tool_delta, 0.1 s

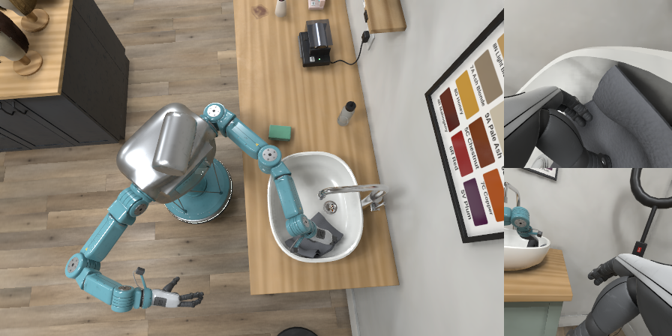R -277 1223 -71, 49 81 33, 83 -31 -47, 96, tips 15 -12 123, 21 106 124, 4 106 125. L 225 1345 106, 2 100 -2, -98 3 17, 57, tips 15 -11 124, 21 -82 125, 4 -83 125. Camera 2260, -4 95 30, 100 4 0

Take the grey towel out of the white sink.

R500500500t500500500i500500500m500500500 L501501506500500500501t500500500i500499500m500499500
